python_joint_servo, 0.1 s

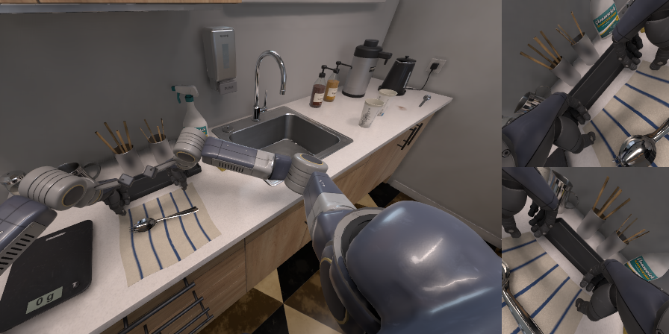R joints 30 73 -73 84 49 -74 37, 604 -95 45, 0 0 -100, 97 22 0, 21, tips 15 28 124, 21 65 125, 4 65 125, -12 66 122, -28 68 109. L joints 28 77 -77 82 53 -71 37, 608 79 45, 0 0 -100, -96 26 0, 22, tips 15 -28 125, 21 -65 125, 4 -65 125, -12 -66 122, -28 -68 109. Torso joints 554. Base. Camera 104 -47 513, 62 -42 -66, -56 -83 0
right.servo_j([0.517, 1.281, -1.275, 1.463, 0.861, -1.289, 0.642])
right.gripper.move(0.021)
right.move_thumb(0.015, 0.028, 0.124)
right.move_index(0.021, 0.065, 0.125)
right.move_middle(0.004, 0.065, 0.125)
right.move_ring(-0.012, 0.066, 0.122)
right.move_little(-0.028, 0.068, 0.109)
left.servo_j([0.483, 1.340, -1.336, 1.423, 0.919, -1.237, 0.647])
left.gripper.move(0.022)
left.move_thumb(0.015, -0.028, 0.125)
left.move_index(0.021, -0.065, 0.125)
left.move_middle(0.004, -0.065, 0.125)
left.move_ring(-0.012, -0.066, 0.122)
left.move_little(-0.028, -0.068, 0.109)
torso.move(0.554)
base.move(0.000, 0.000, 0.000)

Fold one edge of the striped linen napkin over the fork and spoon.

right.servo_j([0.527, 1.256, -1.311, 1.449, 0.843, -1.244, 0.643])
right.gripper.move(0.022)
right.move_ring(-0.012, 0.066, 0.121)
right.move_little(-0.027, 0.067, 0.109)
left.servo_j([0.486, 1.303, -1.360, 1.416, 0.888, -1.204, 0.651])
left.move_index(0.021, -0.066, 0.125)
torso.move(0.553)
